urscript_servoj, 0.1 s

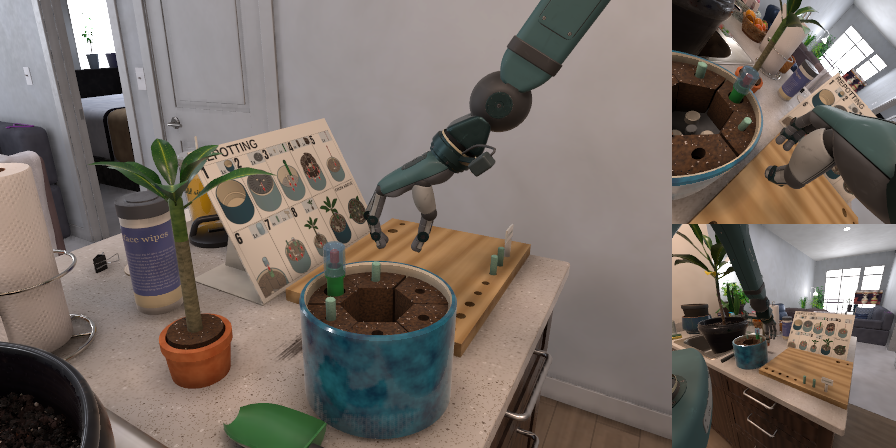R joints -41 27 121 -8 0, 451 357 1074, 4 4 -100, 76 65 5, 36, tips 15 22 124, 24 72 126, 6 73 126. Torso joints 789. Base. Camera -85 759 1358, 82 -45 -36, -49 -87 -3
servoj([-0.7112, 0.4696, 2.1201, -0.1457, 0.0057])
rq_move(160)
set_thumb([0.015, 0.022, 0.124])
set_index([0.024, 0.072, 0.126])
set_middle([0.006, 0.073, 0.126])
set_torso([0.789])
set_base([0.000, 0.000, 0.0000])

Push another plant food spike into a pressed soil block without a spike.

servoj([-0.6150, 0.4745, 2.1681, -0.1899, 0.0036])
rq_move(159)
set_thumb([0.015, 0.021, 0.124])
set_base([0.000, 0.000, 0.0005])
